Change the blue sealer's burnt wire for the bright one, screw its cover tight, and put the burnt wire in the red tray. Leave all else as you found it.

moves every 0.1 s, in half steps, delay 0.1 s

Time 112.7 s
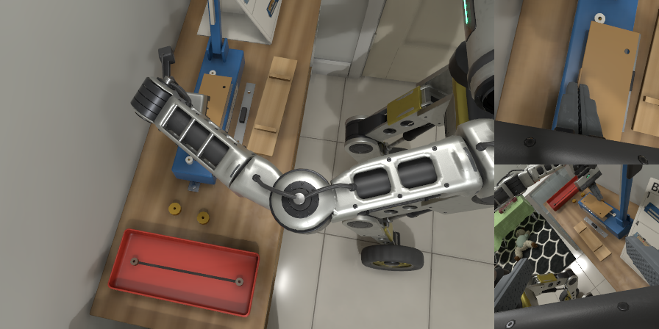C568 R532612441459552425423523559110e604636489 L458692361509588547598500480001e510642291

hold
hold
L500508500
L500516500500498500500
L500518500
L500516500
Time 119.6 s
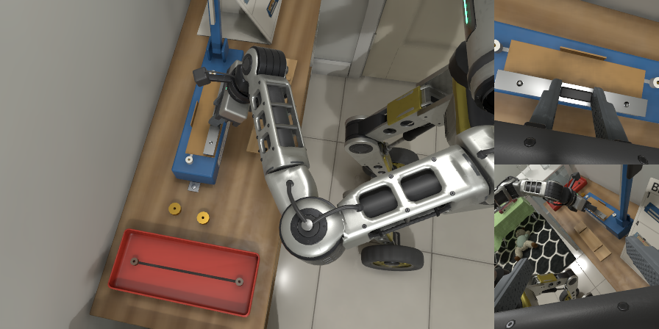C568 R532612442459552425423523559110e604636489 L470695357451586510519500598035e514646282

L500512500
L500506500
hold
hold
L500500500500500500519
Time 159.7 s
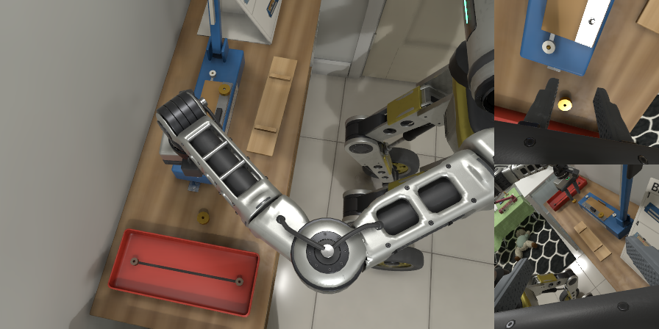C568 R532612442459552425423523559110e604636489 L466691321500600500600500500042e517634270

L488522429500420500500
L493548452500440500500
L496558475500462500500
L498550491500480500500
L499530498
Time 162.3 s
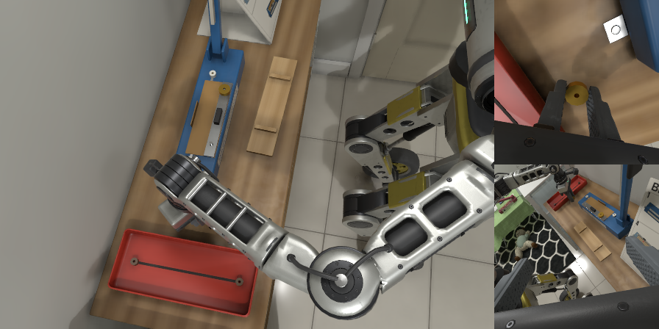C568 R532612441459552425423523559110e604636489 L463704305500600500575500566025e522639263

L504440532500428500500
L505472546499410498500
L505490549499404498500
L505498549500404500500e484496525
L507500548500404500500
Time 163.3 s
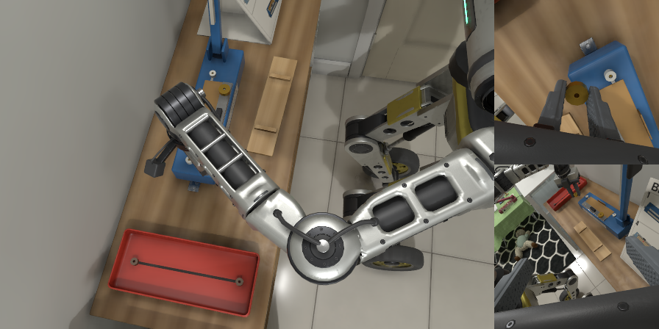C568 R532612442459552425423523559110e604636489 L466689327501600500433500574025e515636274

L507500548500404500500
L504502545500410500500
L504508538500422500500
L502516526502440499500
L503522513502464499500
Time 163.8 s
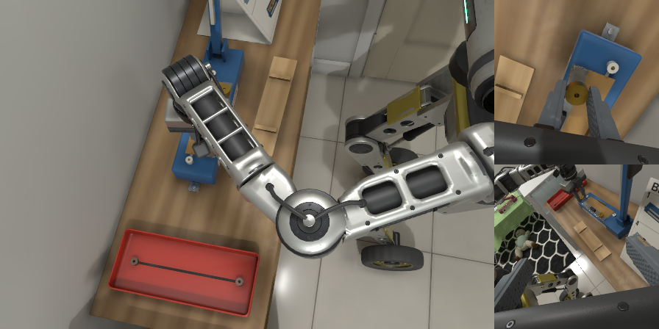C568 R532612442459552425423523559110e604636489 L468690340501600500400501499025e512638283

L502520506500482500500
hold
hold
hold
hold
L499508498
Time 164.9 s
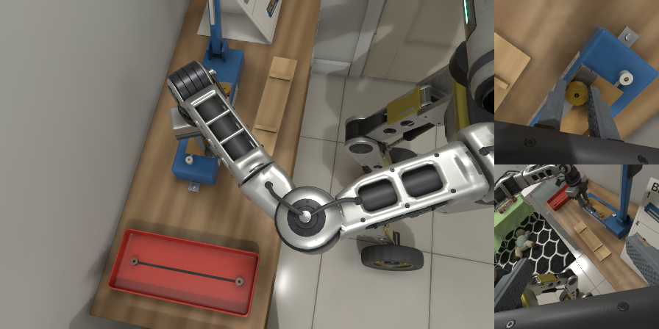C568 R532612442459552425423523559110e604636489 L468697341501600500402501481025e512641284

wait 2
L500504500500508500500
L500504500500546500500
L500504500500588500500
L500504500501608502500
L500504500503612500500
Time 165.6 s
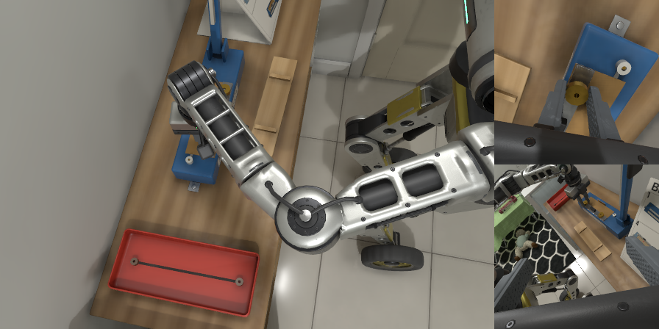C568 R532612442459552425423523559110e604636489 L468697341501600500401501514025e512641284

L500504500500612500500
L500504500500612500500
L500504500501612502500
L500504500503612500500
L500504500501612502500
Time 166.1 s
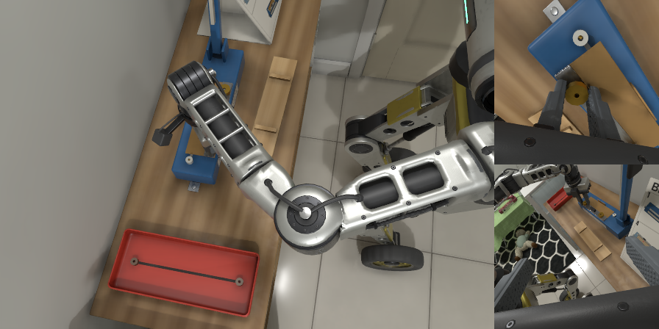C568 R532612442459552425423523559110e604636489 L468697341501600500463500593025e512639284

L498504501501612502500
L498504501500612500500
L498504501500612500500
L498504501503612500500
L498504501503612500500
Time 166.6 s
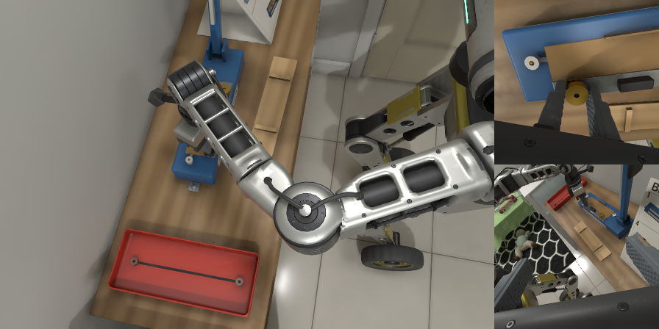C568 R532612442459552425423523559110e604636489 L468697341501600500562499579025e511638284

L500504500501612502500
L500504500501612502500
L500504500500612500500
L500504500500612500500
L500504500502612499500
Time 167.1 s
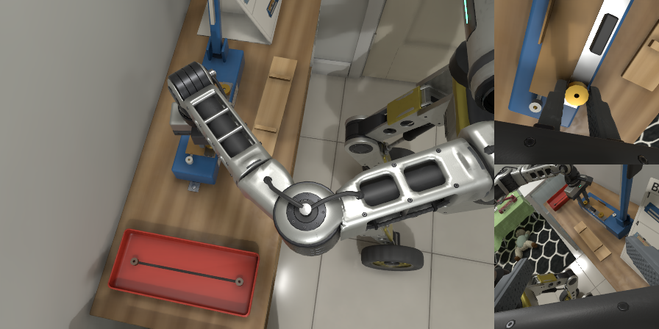C568 R532612442459552425423523559110e604636489 L468697341501600500599499486025e511636284

L500504500503612500500
L500504500501612502500
L500504500500612500500
L500504500500612500500
L500504500501612502500
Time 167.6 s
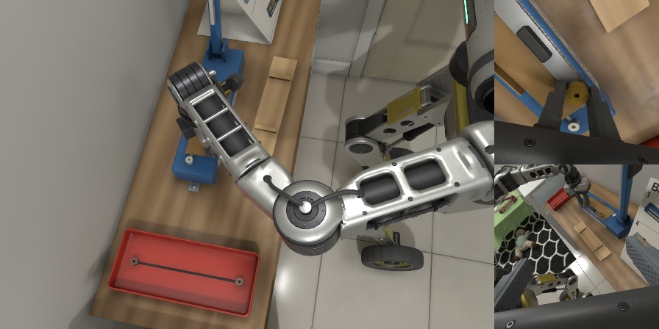C568 R532612442459552425423523559110e604636489 L468697341501600501538500407025e511636284

L500504500501612502500
L500504500500606500500
L500504500500566500500
L500504500500524500500
hold
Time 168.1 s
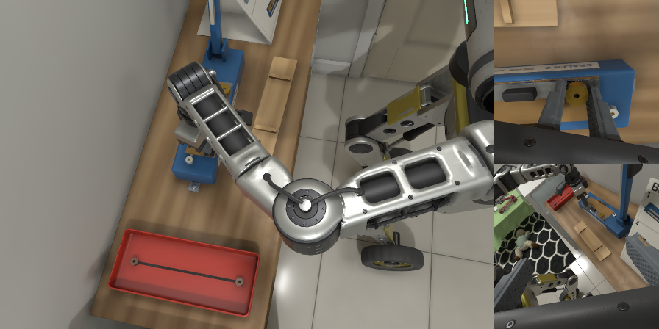C568 R532612442459552425423523559110e604636489 L468697341501600501451501413025e511635284

hold
L500504500500500500515
L500504500500500500513
hold
hold
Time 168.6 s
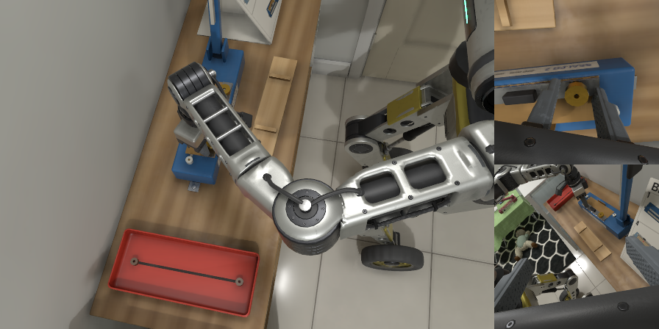C568 R532613442459552425423523559110e604636489 L468698341501600501449501414039e511635284

L500498500500492500500
L500498500500454500500
L500500500500412500500
L500500500499394498500
L500500500499390498500
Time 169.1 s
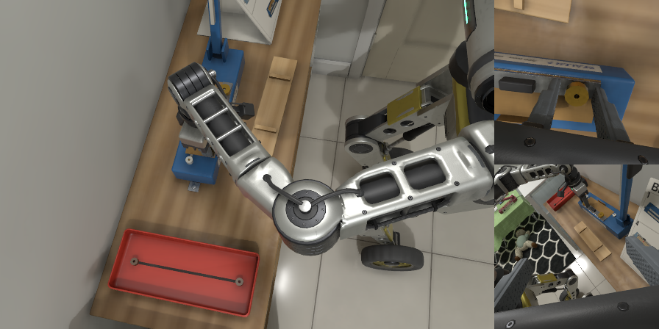C568 R532612442459552425423523559110e604636489 L468698341500600501481501402038e511635284

L500500500499390498500e500496500
L500500500500390500500
L500500500500388500500
L500500500499388498500
L500500500499390498500
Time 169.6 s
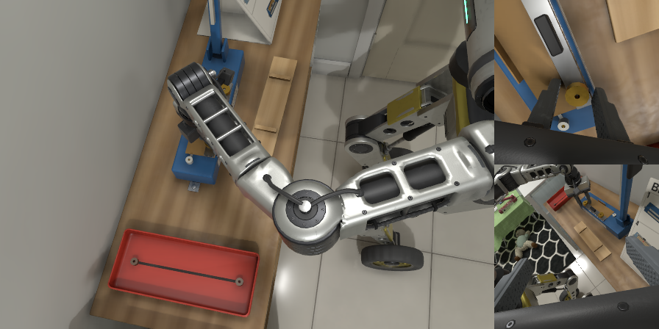C568 R532612442459552425423523559110e604636489 L468698341501600501575500434038e511635284

L501500502500390500500
L500500500498390501500
L500500500499390498500
L500500500499390498500
L500500500499390498500
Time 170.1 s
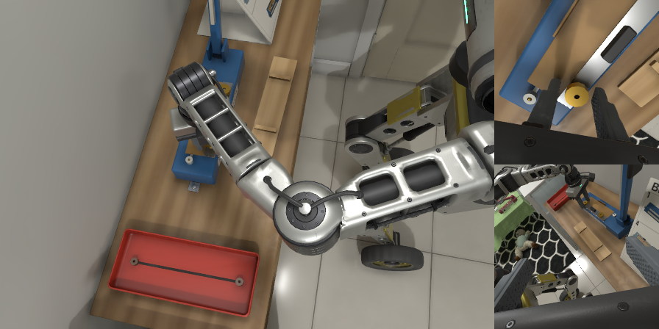C568 R532612442459552425423523559110e604636489 L468698341501600501595499532038e511637284

L500500500500388500500
L500500500498388501500
L500500500497390500500
L501500502499390498500
L500500500500390500500
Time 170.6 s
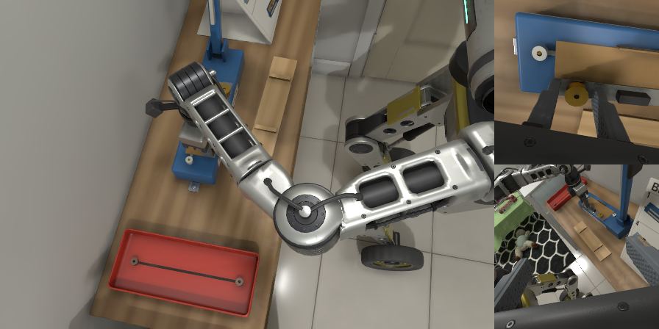C568 R532612442459552425423523559110e604636489 L468698341501600500520500598038e511638284

L499500498500390500500
L499500498499390498500
L500500500499388498500
L501500502499388498500
L500500500500390500500
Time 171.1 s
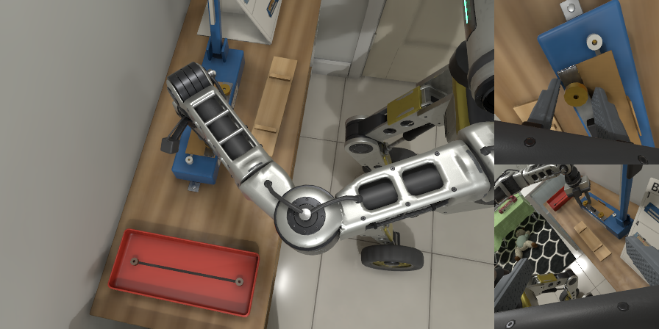C568 R532612442459552425423523559110e604636489 L468698341501600501425500566038e512640284

L500500500500390500500e498502501
L502500499499398498500
L500500500499436498500
L500500500
L500500500500496500500
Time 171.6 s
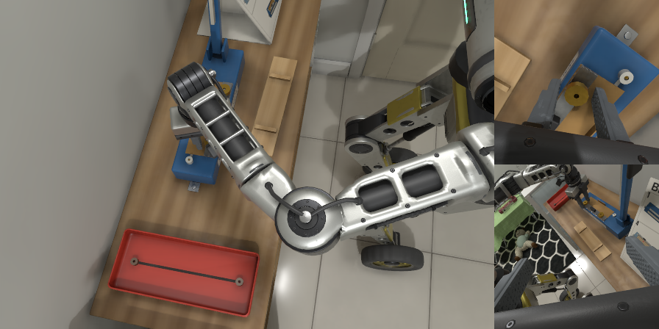C568 R532612442459552425423523559110e604636489 L468697341501600501402501481038e512641284

hold
hold
L500500500500502500481
hold
hold
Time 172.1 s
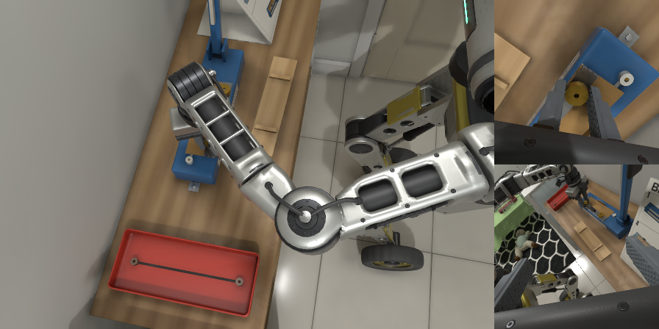C568 R532612442459552425423523559110e604636489 L468697341501600501402501481025e512641284

hold
L500500500500508500500
L500500500500546500493
L500500500500588500504
L500500500501606502500
L500500500501610502500
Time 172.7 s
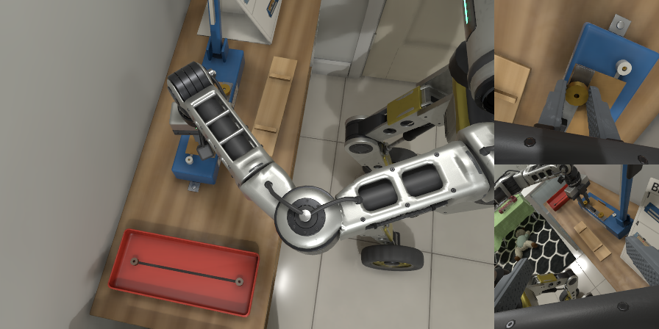C568 R532612442459552425423523559110e604636489 L468697341501600500401501515025e512641284

L500500500501610502500
L500500500501610502500
L500500500501610502500
L500500500501612502500
L498500501501612502500
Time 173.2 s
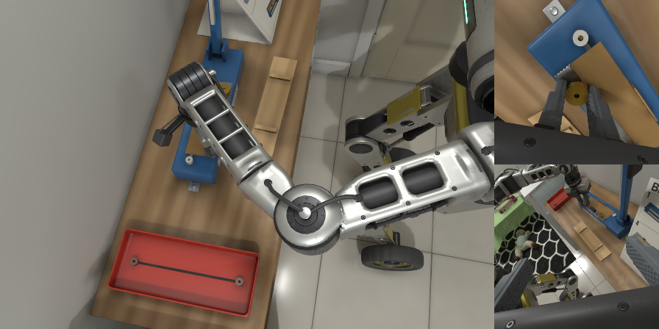C568 R532612442459552425423523559110e604636489 L468697341501600500463500593025e511639284

L498500501503610500500
L498500501503610500500
L498500501503610500500
L498500501501612502500
L498500501501612502500
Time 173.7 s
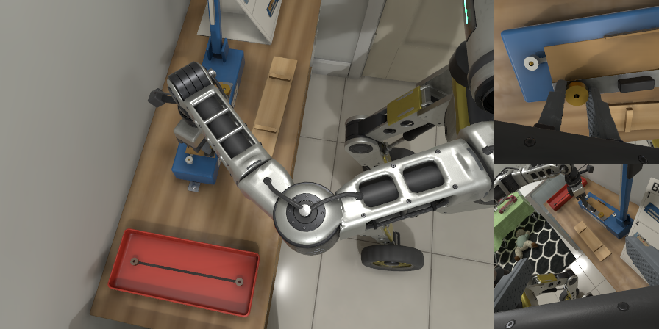C568 R532612442459552425423523559110e604636489 L468698341501600500562499579025e511638284

L498500501503610500500
L500500500503610500500
L500500500503610500500
L500500500500612500500
L500500500500612500500
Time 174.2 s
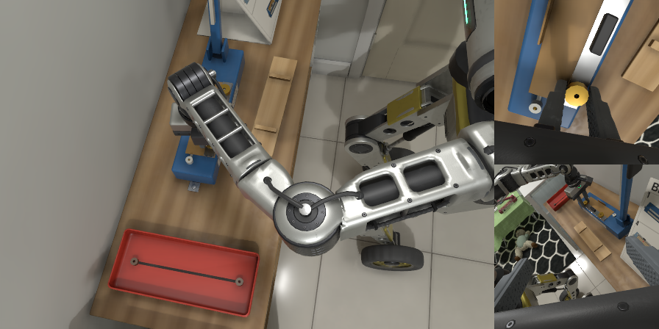C568 R532612442459552425423523559110e604636489 L468698341501600501599499486025e511637284

L500502500501610502500
L500502500501610502500
L500502500501610502500
L500500500500610500500
L500502500500612500500
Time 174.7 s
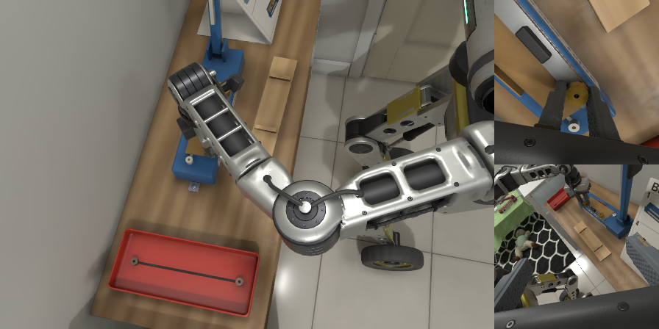C568 R532612442459552425423523559110e604636489 L468698341500600501537500407025e511636284

L500502500500612500500
L500502500500602500500
L500502500500564500500
hold
L500500500502504499500
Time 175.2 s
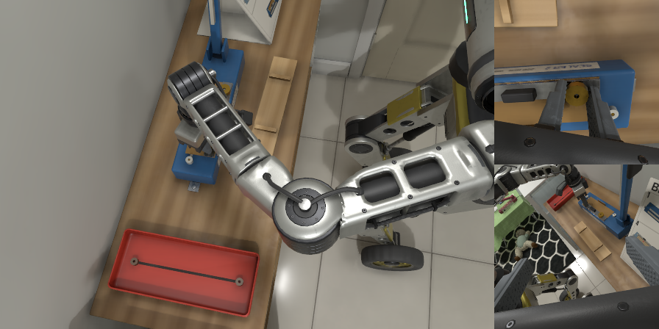C568 R532612442459552425423523559110e604636489 L468698341501600500450500413025e511635284

hold
hold
L500500500500498500514
hold
hold
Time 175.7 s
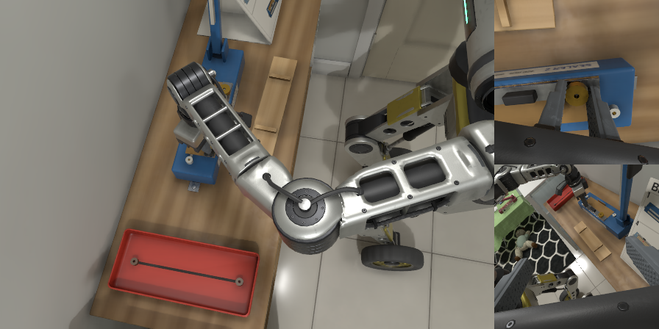C568 R532612442459552425423523559110e604636489 L468698341501600500449501414030e511635284

hold
L500500500501494502500
L500500500500454500500
L500500500499412498500
L500500500499394498500
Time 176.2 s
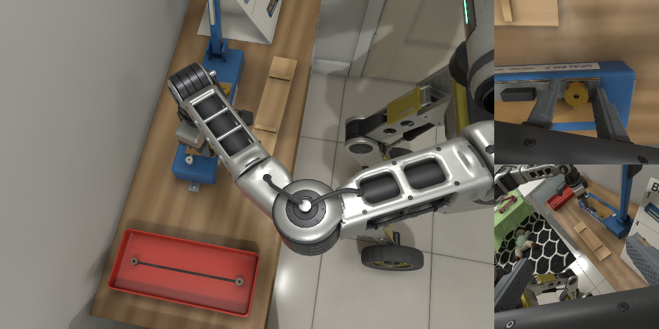C568 R532612442459552425423523559110e604636489 L468698341501600501462501408039e511635284

L500502500500390500500
L500502500500388500500e500494497
L500500500499388498500
L500498500499390498500
L501500502500390500500
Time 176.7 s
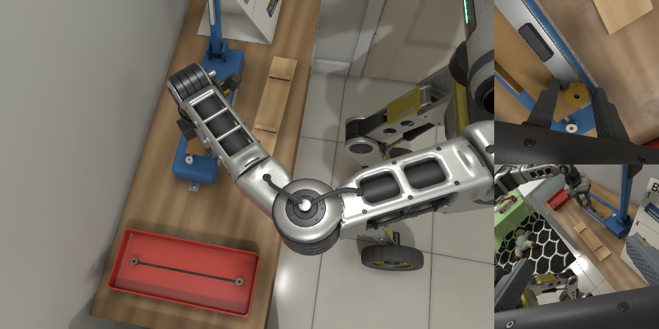C568 R532612442459552425423523559110e604636489 L468698341501600501560500420039e511635284

L500500500498390501500
L500500500499390498500
L500500500499390498500
L500500500499388498500
L500500500500388500500
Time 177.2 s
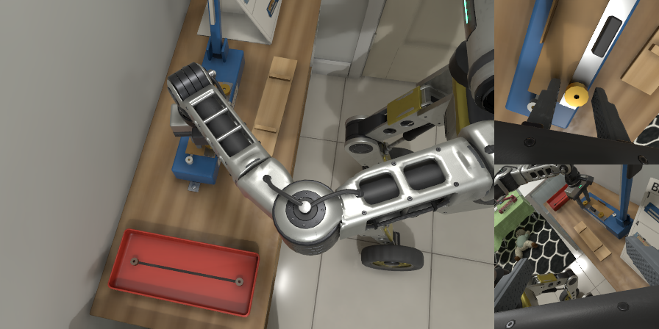C568 R532613442459552425423523559110e604636489 L468698341501600501599499511039e511636284

L500500500498390501500
L500500500497390500500
L500500500499390498500
L500500500500390500500
L500500500500390500500
